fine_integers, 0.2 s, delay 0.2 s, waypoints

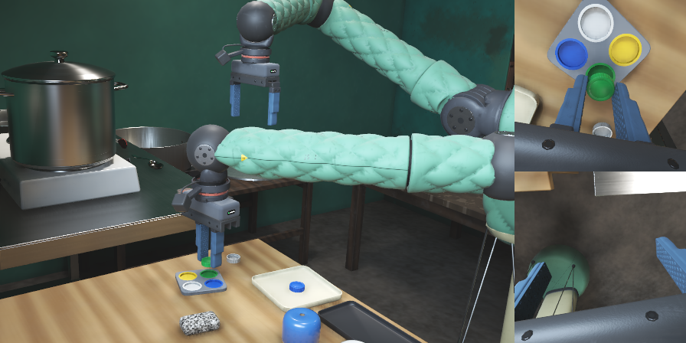R 620 -521 253, 0 0 -100, 0 -100 0, 110. L 893 -350 41, 0 0 -100, 0 -100 0, 27. Camera 1543 401 507, -69 -67 -29, -71 71 4
62032,-52119,25264,-31404,-2,22,11000,89291,-35000,4142,31399,23,-29,2733

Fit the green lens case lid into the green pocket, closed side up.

62000,-52150,25316,-31411,3,8,11000,89285,-35030,3832,31428,1,-17,2245
